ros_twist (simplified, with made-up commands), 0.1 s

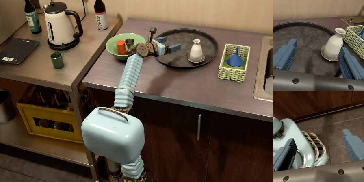R 286 -290 853, 28 71 -64, 87 -47 -14, 94. L 346 661 1102, 83 50 -27, 51 -86 -1, 85. Camera -8 -706 2053, 9 74 -66, 98 -18 -7

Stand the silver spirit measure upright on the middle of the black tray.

right_twist: {linear: {x: -0.004, y: -0.002, z: 0.001}, angular: {x: 0.00, y: 0.00, z: 0.00}}
right_gripper: {position: 0.094}
left_twist: {linear: {x: -0.207, y: 0.095, z: 0.021}, angular: {x: -0.01, y: 0.02, z: 0.04}}
left_gripper: {position: 0.085}
